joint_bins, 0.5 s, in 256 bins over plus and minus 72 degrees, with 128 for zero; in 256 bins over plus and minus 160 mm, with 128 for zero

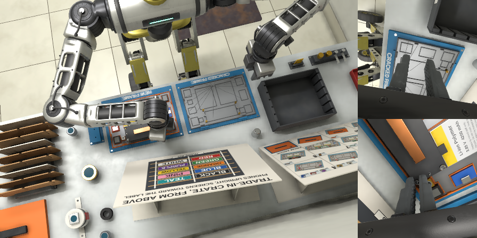R joints 80 30 -76 107 -95 102 5, 404 -83 25, 0 0 -100, -94 33 0, 8. L joints 122 70 -102 130 -70 97 -30, 310 255 111, 0 0 -100, 100 -1 0, 25. Torso joints 236. Base. Camera 668 -67 989, -29 5 -96, 25 97 -2

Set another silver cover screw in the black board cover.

125 128 131 128 127 130 215 15 128 128 128 128 128 128 128 58 128 128 128 128
